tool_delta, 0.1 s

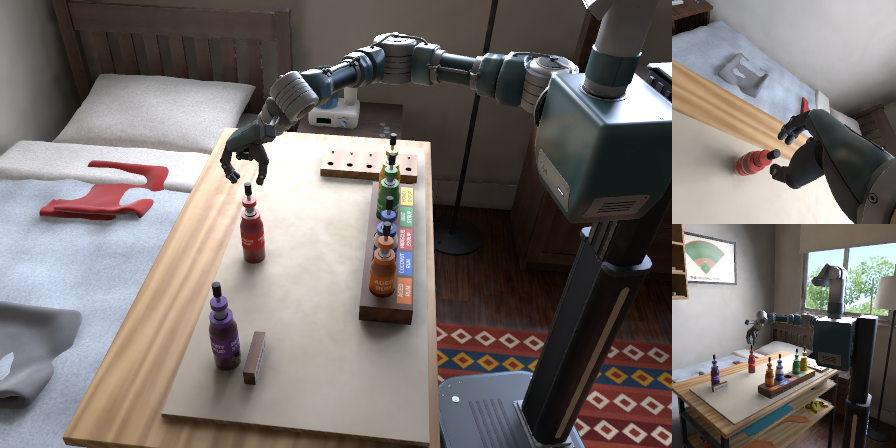R -177 695 1011, 0 100 0, -97 0 24, 39, tips 15 20 124, 24 74 125, 7 74 126, -10 40 65, -21 39 59. Base. Camera 934, 1 63 78, 100 -2 0

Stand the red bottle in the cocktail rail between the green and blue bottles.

R500499516500500500501t500500501i500500500m500500500r500500499l501500500 B500500500
